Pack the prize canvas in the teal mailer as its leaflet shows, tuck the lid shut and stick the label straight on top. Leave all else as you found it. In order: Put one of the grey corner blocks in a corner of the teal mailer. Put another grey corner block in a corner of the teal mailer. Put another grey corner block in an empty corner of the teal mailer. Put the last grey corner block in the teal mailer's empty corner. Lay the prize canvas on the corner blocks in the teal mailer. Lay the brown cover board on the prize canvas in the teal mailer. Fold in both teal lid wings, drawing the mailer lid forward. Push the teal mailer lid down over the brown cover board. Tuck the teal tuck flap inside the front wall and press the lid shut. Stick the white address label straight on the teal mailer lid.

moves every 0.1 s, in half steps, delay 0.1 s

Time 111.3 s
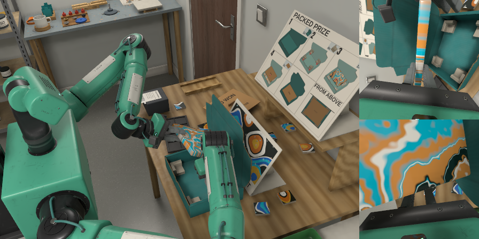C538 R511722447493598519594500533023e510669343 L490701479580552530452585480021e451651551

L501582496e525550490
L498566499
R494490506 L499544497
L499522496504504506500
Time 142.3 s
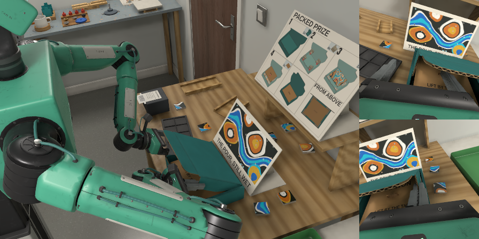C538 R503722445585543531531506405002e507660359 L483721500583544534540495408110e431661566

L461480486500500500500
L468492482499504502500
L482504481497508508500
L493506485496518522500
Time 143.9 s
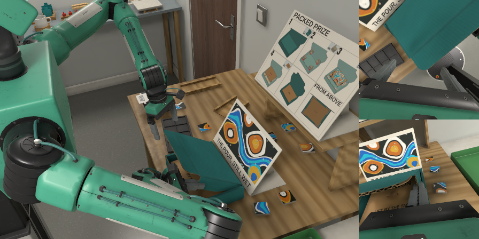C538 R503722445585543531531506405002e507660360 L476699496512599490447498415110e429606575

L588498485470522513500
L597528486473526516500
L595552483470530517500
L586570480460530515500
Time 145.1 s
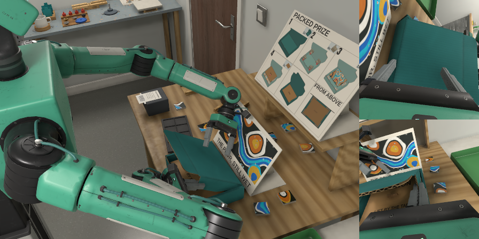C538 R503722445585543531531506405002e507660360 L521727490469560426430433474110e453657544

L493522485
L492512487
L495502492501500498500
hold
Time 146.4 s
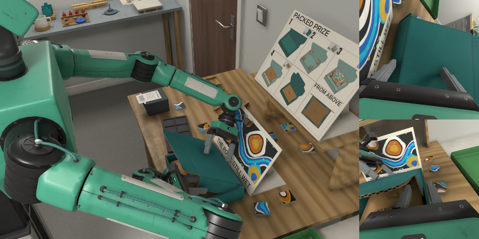C538 R503722444584544531531506405040e507660359 L520731487470561427430433474110e453659543

R460480488e486524484
R457478489497500501500e483530483
R460480498495500507500
R464482512491500518500 L496500499501500496500
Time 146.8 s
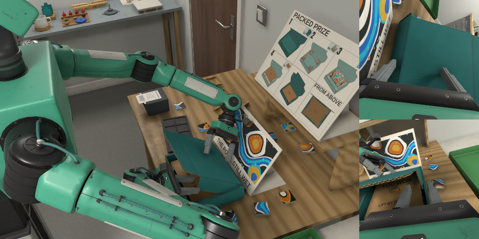C538 R495718442584545530531505405040e505665357 L520731487470561427430434474110e453659543

R454482528481498534500 L494504498503500491500
R443474541474494548500e518476549 L492506497505500487500
R432456552476492555500e524464562 L492506497505500485500
R433444555480492555500e519468560 L494506500505500487500
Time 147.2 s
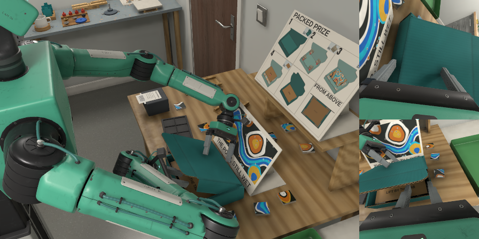C538 R487714447571566525533501405040e506663363 L519732487473564428427438472110e451659545

R448442549484494550500e515474548 L494506498507500488500
R475446544487498542500e510474536 L494506498506502489500e497492508
R505452544486500538500e511472527 L495508496503502492500
R526460539487502531500
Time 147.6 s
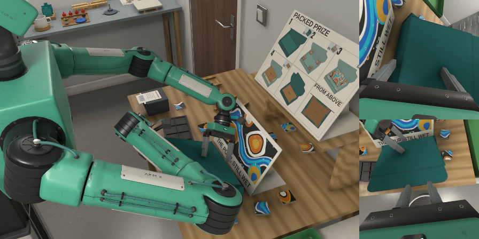C538 R477703458541589517536501407040e509657375 L519733487478568430422445471110e449657549

R531470531489502524500
R527480520495502515500
R514492507
hold
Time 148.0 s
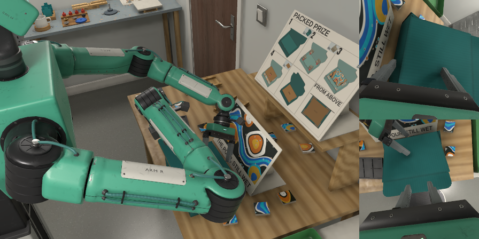C538 R482696465525596509535500406040e511653378 L519733487478568430422445471110e449657549

hold
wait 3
R498500499
hold
hold
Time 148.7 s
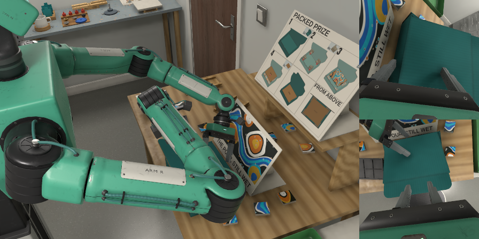C538 R483696465524597509535500406040e511653378 L519733487478568430421445471110e449657549

R494514498500498500500 L496502501502498494500
R489530496 L494506500504498489500
R477548492 L490514498508498484500
R466562488 L490518498510500478500
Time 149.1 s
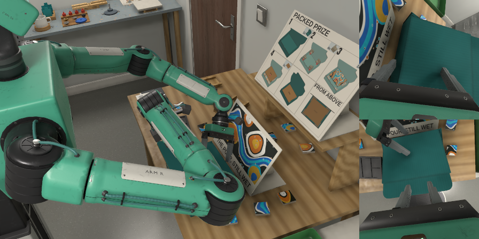C538 R481703464524597510536500407040e510657377 L518734487484571432419451468110e447657553

R461572486e484536496 L491520497508502477500
R461576484 L492522497507502479500
R467576486 L492524497505500485500e494502504
R471580487 L494524498506500489500
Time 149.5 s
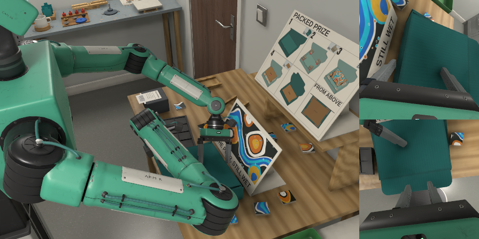C538 R473719462524597509536500407040e506665376 L517739486494576436413464466110e444656556

R478578490 L496518499
R484576492 L496512499
R489568494e484526496 L496508499501500498500
R492562497
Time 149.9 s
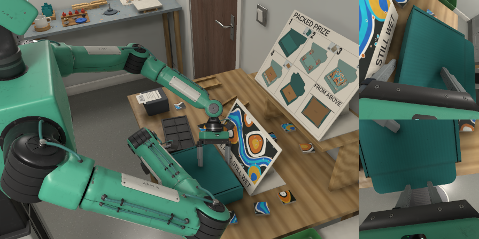C538 R470735460524597509536500407040e501673374 L517741486495577436412466466110e444657556

R496556499
R500548500
R500546500
R501548498499500502500
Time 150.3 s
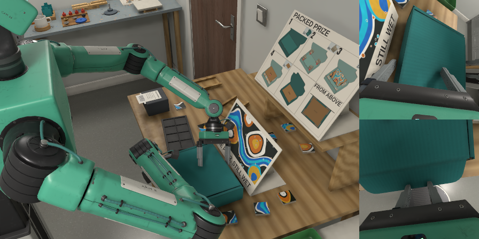C538 R470744460525596510536500407040e499676374 L517740486495577436412466466110e444657556

R503542499e496508501
R504538499e497506501 L498508499
R506530500e496506499 L498494499501502503500
R506520500e497506497 L500480500499502508500
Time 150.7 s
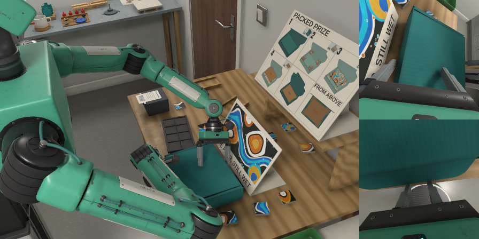C538 R470751460525596509536499407040e498679375 L516740487494577436413465467110e444657555

R506488502 L504468499495500515500
R502462501 L503464499492500523500
R506454502 L501472498491500524500
R515458505 L499480496491500520500
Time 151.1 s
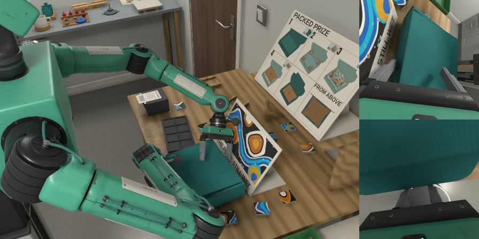C538 R471747461524597509536500407040e499677374 L518734487484572432419451468110e447656552

R524462509 L498490495493502512500
R532464512
R534466512
R534472512e515472505
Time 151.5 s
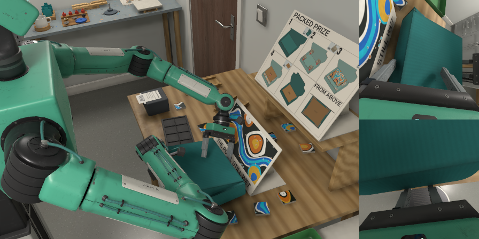C538 R475741462524597509536500407040e501675374 L519733488480569431421447470110e448657550

R535480515
R535486515
R523490508 L493498495499500502500
R509494503
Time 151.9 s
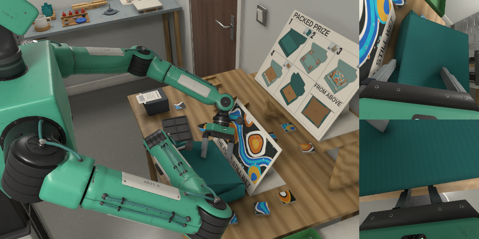C538 R482738465524597509536500407040e503670375 L519733487480569431421446470110e448657550

hold
hold
R505494504 L495500496499500497500
R509494505 L495502496501500496500
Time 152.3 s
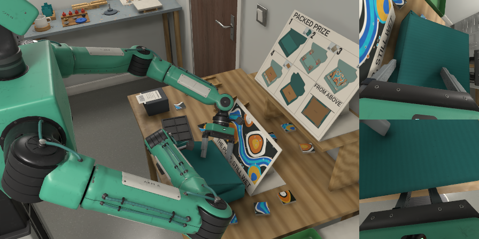C538 R483738465524597509536500407040e503670375 L519733487480569431421447469110e448657551

R505494504 L493502495503500492500
R501494503 L493506495503500491500
R499494502501500498500 L491512495504500489500
R497494501 L489518494505502487500
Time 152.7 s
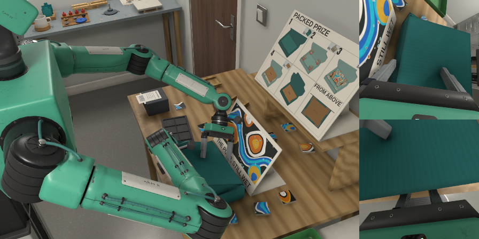C538 R483738465524597509536500407040e503670375 L518733487484571432418452468110e447656553

R496494501 L489524494507502486500e493498508
L491524495508500484500
R498494499 L491522495507500486500
L493516495504500489500
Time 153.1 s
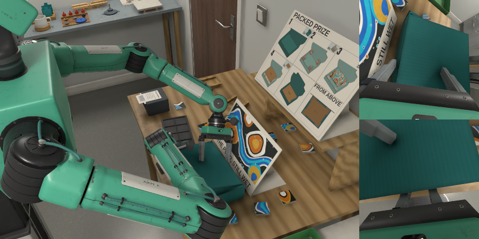C538 R482738465524597509536500407040e503671375 L517736487490575434415460467110e445656555

hold
hold
L496506499
hold
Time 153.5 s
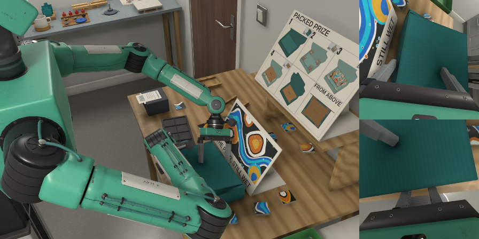C538 R482738465524597509536500407040e503670375 L517737487492575435414462467110e444656556

R500496500
R492496497
R484494492
R478490490
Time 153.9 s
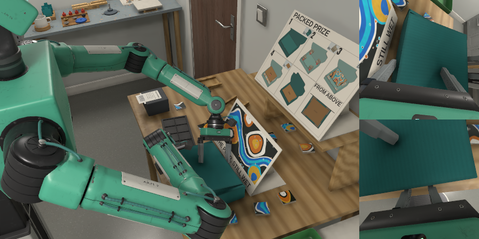C538 R480737465524597509536500407040e503671375 L517737487492575435414462467110e444656556

R474488489
R468480488 L494508498503500497500
R468474488e503494503 L494512498504500495500
R480480491 L494516498503500492500
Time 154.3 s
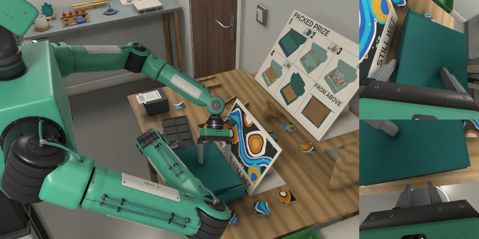C538 R474734462524597509536500407040e503671375 L517738487493576436413464466110e444656556

L494516498502500494500
L494512498
hold
R498498499 L497506497
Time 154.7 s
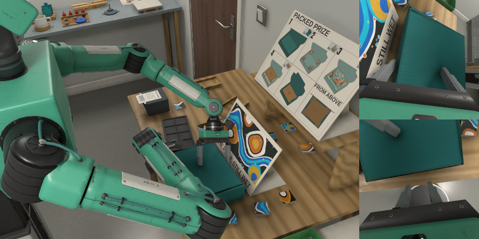C538 R474733462524597509536500407040e503671375 L517739487495577436412466466110e443656556

hold
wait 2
R507494479499498502500 L497510497503500499500
R516486455499496504500 L497514497
R528478429498494506500 L497516497501500498500
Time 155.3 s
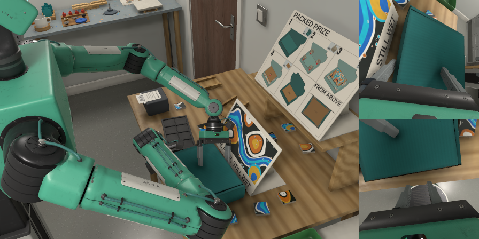C538 R475732459523597509537500407040e503670373 L517740487495577436412466466110e444657556

R536472413497492508500e512452402 L497514497
R542468400497490509500e508440384
R545468393494490511500e499436380 L496510499
R546466389494490511500 L496498505
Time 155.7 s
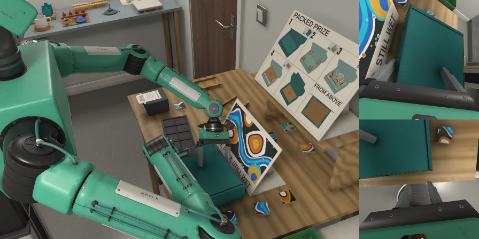C538 R484726438516598508544500410040e505658347 L517741487495577436412466466110e443658556

R546466391494490511500 L497484514
R544464390494490511500 L499468525503500497500
R543464394495490509500 L500458530e495470519
R543466394495490509500 L496460524
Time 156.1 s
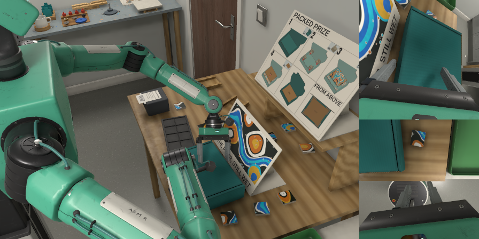C538 R493719417509599506550500413040e500648327 L517737490496577437412467466110e442656558

R545468393493490508500e448444413 L492466516503500499500
R543468399493490508500e450446427 L475474527512502496500
R536472411494492506500 L458480546524504494500
R524478432496494505500 L437484569535504491500
